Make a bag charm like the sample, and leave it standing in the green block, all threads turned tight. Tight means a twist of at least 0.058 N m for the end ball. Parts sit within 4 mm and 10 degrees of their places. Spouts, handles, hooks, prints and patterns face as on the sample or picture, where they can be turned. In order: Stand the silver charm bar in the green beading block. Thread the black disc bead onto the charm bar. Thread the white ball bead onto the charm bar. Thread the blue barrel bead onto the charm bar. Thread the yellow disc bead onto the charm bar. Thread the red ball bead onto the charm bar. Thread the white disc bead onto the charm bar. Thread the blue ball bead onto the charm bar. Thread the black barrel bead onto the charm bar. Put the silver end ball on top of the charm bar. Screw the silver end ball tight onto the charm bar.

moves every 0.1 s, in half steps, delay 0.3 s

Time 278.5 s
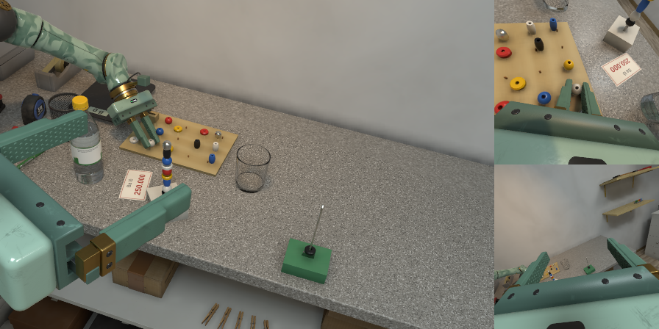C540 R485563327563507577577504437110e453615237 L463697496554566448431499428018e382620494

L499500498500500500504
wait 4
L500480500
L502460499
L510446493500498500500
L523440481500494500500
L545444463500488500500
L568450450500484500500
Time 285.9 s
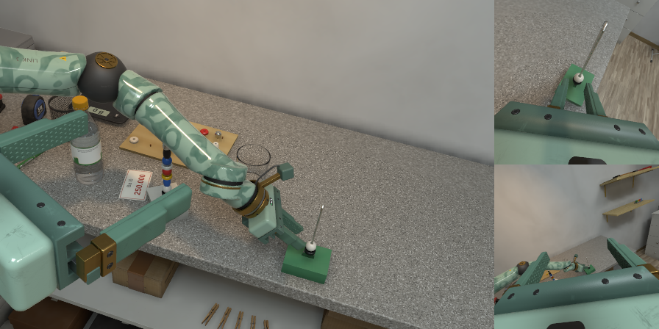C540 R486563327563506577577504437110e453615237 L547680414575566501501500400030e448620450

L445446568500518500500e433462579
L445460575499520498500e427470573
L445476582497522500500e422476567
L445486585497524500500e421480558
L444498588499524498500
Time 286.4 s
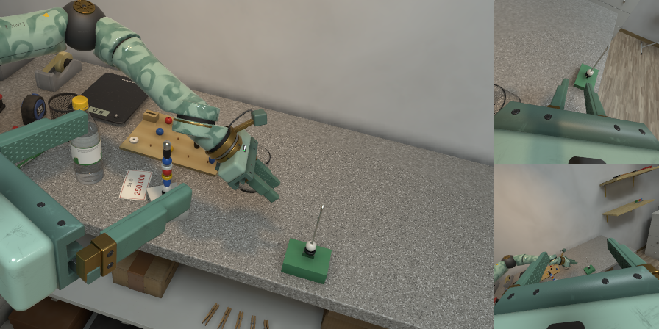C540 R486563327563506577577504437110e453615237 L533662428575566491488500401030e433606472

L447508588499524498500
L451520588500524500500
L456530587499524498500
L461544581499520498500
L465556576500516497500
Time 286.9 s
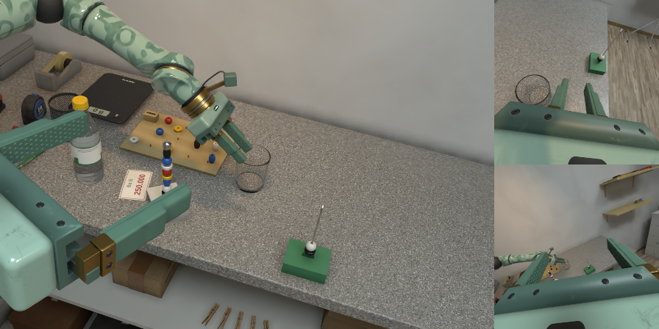C540 R485563327563506577577504437110e453615237 L518660451572565475467499405030e413603487

L472568568500516497500
L477576565500514497500
L479572561502512499500
L477560555502510499500
L478542545
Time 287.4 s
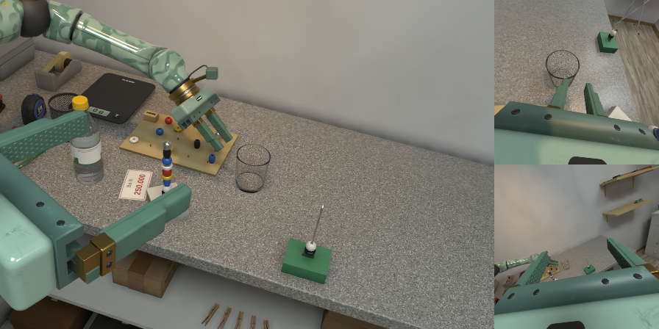C540 R485563327563507577577504437110e453615237 L508674472567564462452499412030e402615491

L480524534
L485510520
L492504510
hold
L500500500500502500500
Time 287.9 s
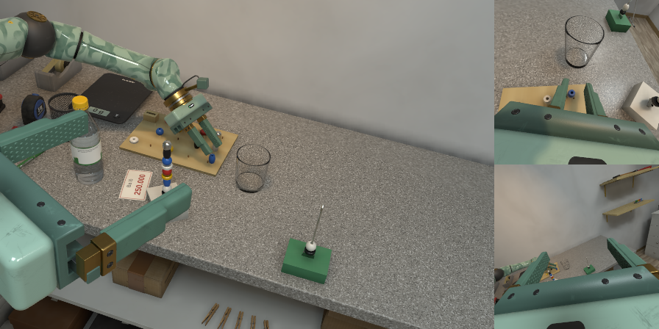C540 R486563327563507577577504437110e453615237 L502688486564564458446499416030e402624489

hold
hold
hold
L505510497
L508522494
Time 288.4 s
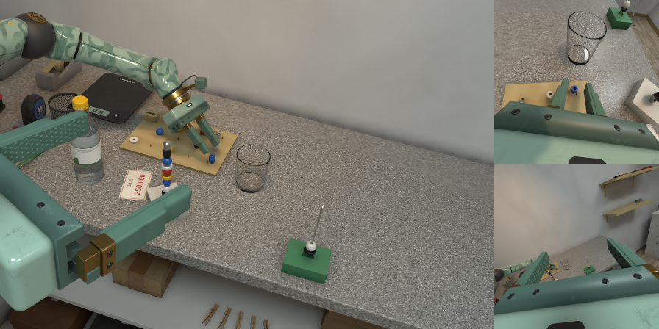C540 R486563327563507577577504437110e453615237 L501689487564564457445499416030e402625489

L510528493502498499500
L508528494
L504526495
L500522500
hold
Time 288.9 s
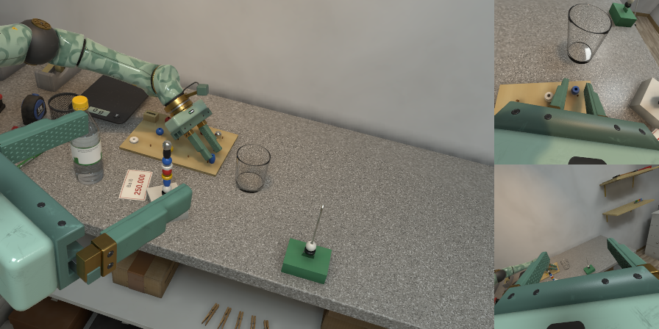C540 R486563327563507577577504437110e453615237 L502693486565564458446500416030e404627487

L500502500
hold
L499500498500500500480
hold
hold
hold
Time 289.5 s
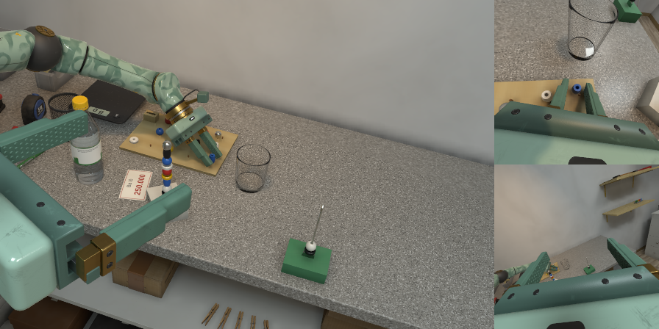C540 R486563327563507577577504437110e453615237 L503697486565564459446500416030e406630485

hold
L500500500500500500494
L500500500500500500504
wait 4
L498480501
L500460500
L503444493
L507440485500498500500
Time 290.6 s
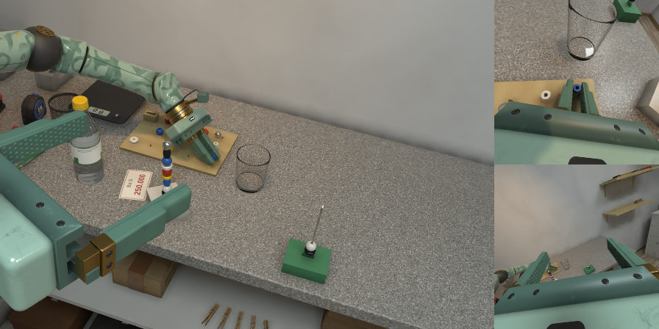C540 R486563327563507577577504437110e453615237 L503697486565564458446500416015e406630485

L517432469500494500500
L526426453500488500500e495450513
L531422444500486500500
L534426440498486501500
L536434436498486501500
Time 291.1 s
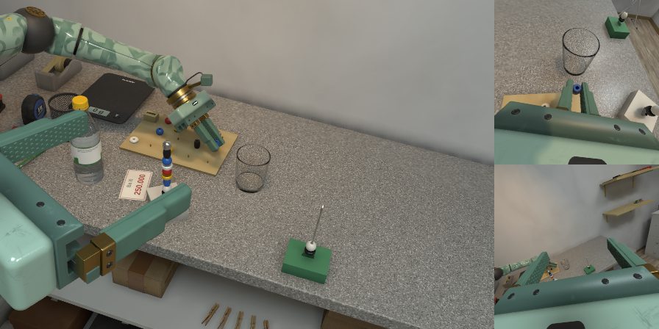C540 R486563327563507577577504437110e453615237 L506681481566564461449501414015e402622489

L538440432498486501500
L542448427500482500500
L545456425500478500500
L549466420498476501500
L549476417498476501500
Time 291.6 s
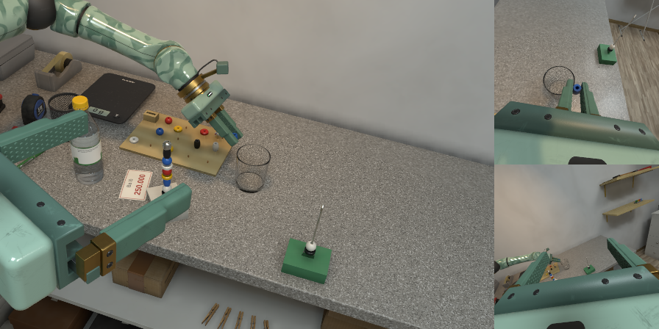C540 R486563327563507577577504437110e453615237 L516663464571564470461500408015e406608490

L548484418500476500500
L549484417500476500500
L550486418500478500500e569498442
L549486417500478500500
L548484418500478500500
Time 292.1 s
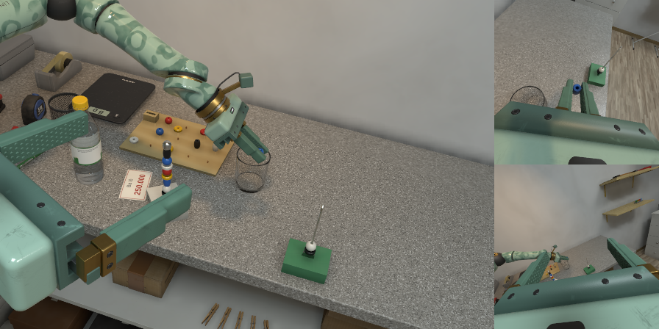C540 R486563327563507577577504437110e453614237 L529656442575564485480500402015e423598480

L546486419502480499500
L539490431502484499500
L531494447500488500500
L525494463
L519496475
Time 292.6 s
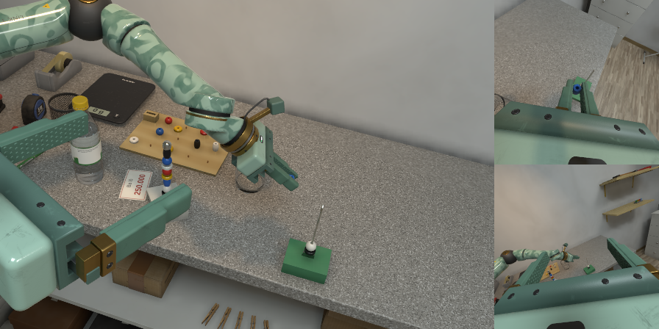C540 R486563327563507577577504437110e453614237 L542652420577564500499501400015e441597462

L511498485
L504500492
hold
hold
hold
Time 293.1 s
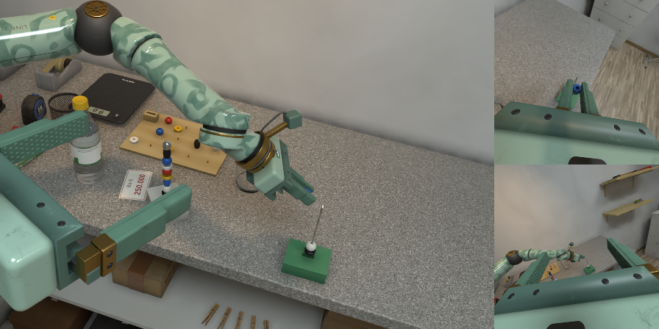C540 R486563327563507577577504437110e453614237 L548651412577564503503500400015e448598451

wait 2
L516500501e507498485
L532502504
L540502501
L537502501
L523502501
L507506500
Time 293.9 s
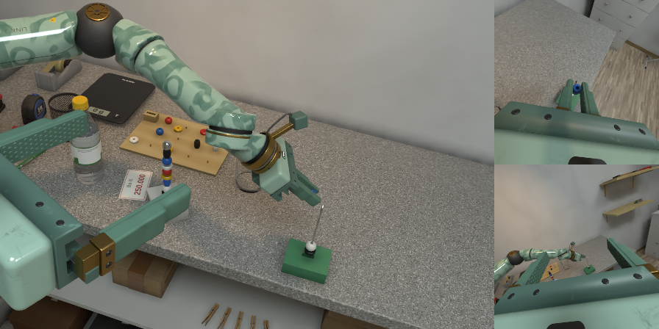C540 R485563327563507577577504437110e453615237 L551652412577564503503500400015e449599448

L498510501
L498514501
L498528501
L500544500
L500562500
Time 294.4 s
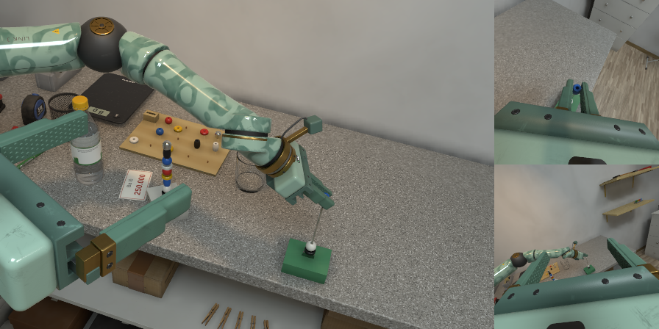C540 R486563327563507577577504437110e453615237 L557654412577564503503500400015e451602444

L500576500
L500578500
L500572500
L497554500
L498534501
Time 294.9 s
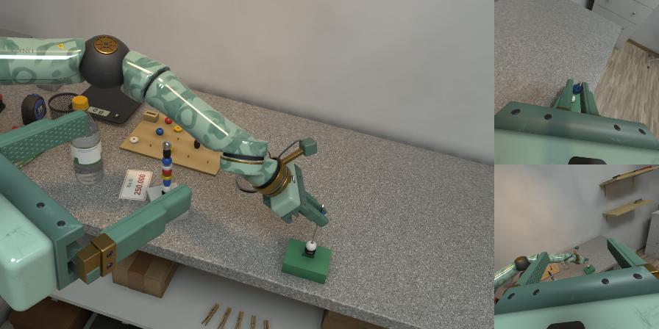C540 R486563327563507577577504437110e453615237 L557668412577564503503500400015e452611441

L498514501
hold
hold
hold
L500498500500500500512
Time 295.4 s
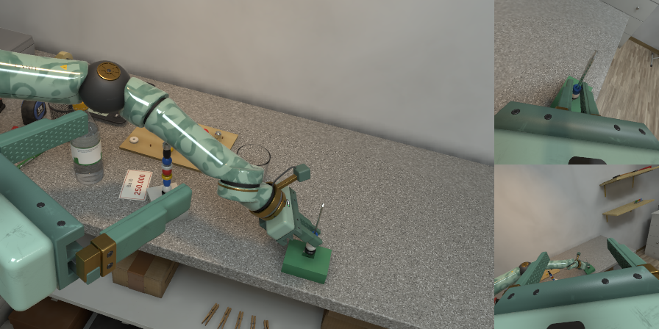C540 R486563327563507577577504437110e453615237 L557680413577564503503500400015e452619438

hold
hold
hold
L490496500
L471490501
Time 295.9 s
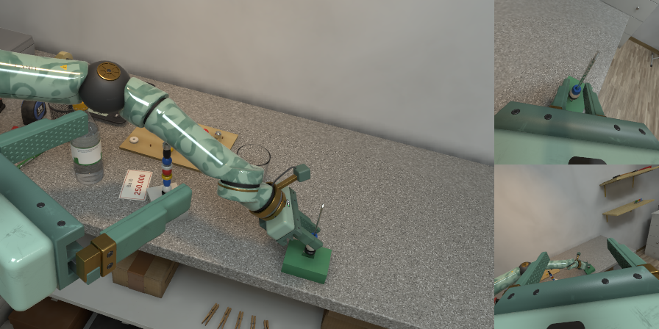C540 R486563327563507577577504437110e453615237 L557680413577564503503500400027e452619438

L454484508500500500510e486470554
L447480522e479464564
L449478546500504500500
L453480572500506500500
L455480590500508500500
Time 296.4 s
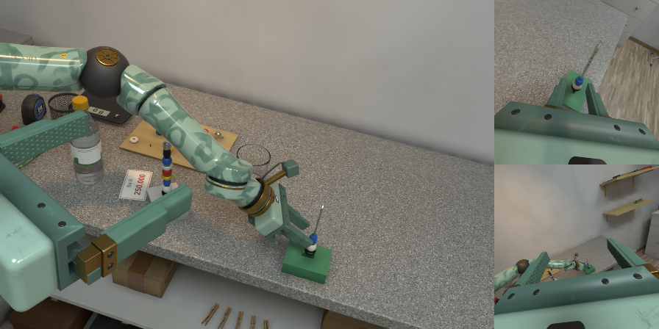C540 R486563327563507577577504437110e453615237 L550678413577564503503500400037e450616445

L456478594500510500500e445476582
L456478594500510500500e442472575
L458478593498508501500e443474565
L457478596498508501500e435470560
L454482595500510500500e441474551
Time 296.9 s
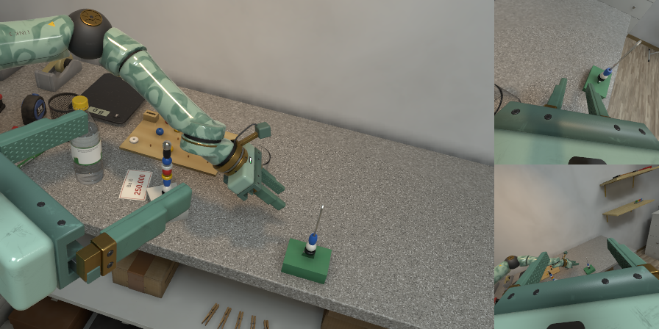C540 R485563327563506577577504437110e453615237 L538672434577563498497501400037e439609466

L455486593500510500500e442470543
L451494590500508500500e442476539
Re505502504 L447500588500508500500e438490536
L440510586500508500500e433508537
L440518581499508498500e429528535
